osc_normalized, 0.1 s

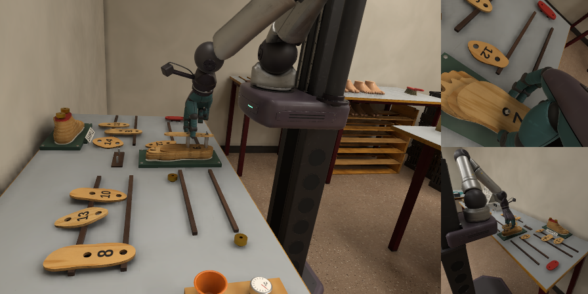R 317 48 90, 3 19 -98, 1 -98 -19, 49, tips 15 14 124, 24 78 125, 7 78 125, -10 42 56, -22 42 51. Base. Camera 458 899 378, -25 -90 -35, -97 23 10

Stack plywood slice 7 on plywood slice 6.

[0.000, 0.000, -0.013, -0.065, -0.002, -0.001, 0.28, 0.000, 0.000, 0.000, 0.000, 0.000, 0.000, 0.000, 0.000, 0.000, 0.000, 0.000, 0.000, 0.000, 0.000, 0.000, 0.000, 0.000, 0.000]
